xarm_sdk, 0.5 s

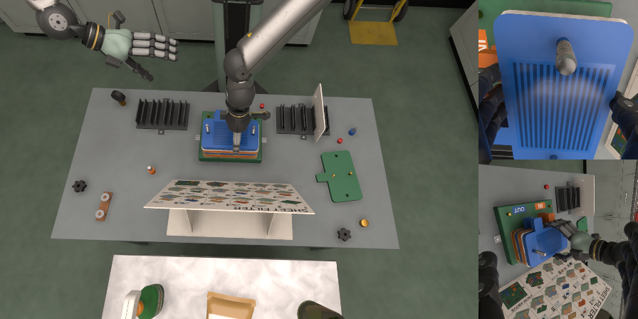R 489 -194 330, -11 76 -64, 0 64 77, 126, tips 0 -76 145, 23 74 147, 0 74 147, -23 74 147. L 580 26 116, -1 -2 -100, 100 1 -1, 104, tips 0 62 146, 23 -60 147, 0 -60 147, -23 -60 147. Base. Camera 987 32 906, -37 1 -93, -4 100 3
right.set_servo_cartesian([489.4, -193.9, 330.2, 129.7, -4.3, -175.2])
right.set_gripper_position(850)
right.move_thumb(0.0, -76.3, 145.4)
right.move_index(23.0, 73.9, 146.6)
right.move_middle(0.0, 74.2, 146.7)
right.move_ring(-23.0, 74.0, 146.8)
left.set_servo_cartesian([580.2, 26.5, 116.2, -179.3, 1.1, 90.4])
left.set_gripper_position(702)
left.move_thumb(0.0, 61.6, 145.9)
left.move_index(23.0, -60.4, 147.2)
left.move_middle(0.0, -60.2, 147.4)
left.move_ring(-23.0, -60.0, 147.4)
base.move(0.0, 0.0, 0.0)

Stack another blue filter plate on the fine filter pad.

right.set_servo_cartesian([488.9, -194.0, 330.6, 129.8, -4.3, -175.1])
right.move_thumb(0.0, -76.1, 145.5)
right.move_index(23.0, 73.5, 146.8)
right.move_middle(0.0, 73.5, 146.8)
right.move_ring(-23.0, 73.5, 147.0)
left.set_servo_cartesian([580.3, 26.4, 116.1, -179.3, 1.1, 90.4])
left.set_gripper_position(727)
left.move_thumb(0.0, 63.6, 145.6)
left.move_index(23.0, -61.6, 147.1)
left.move_middle(0.0, -61.4, 147.4)
left.move_ring(-23.0, -63.0, 147.0)
base.move(0.0, -0.1, 0.0)
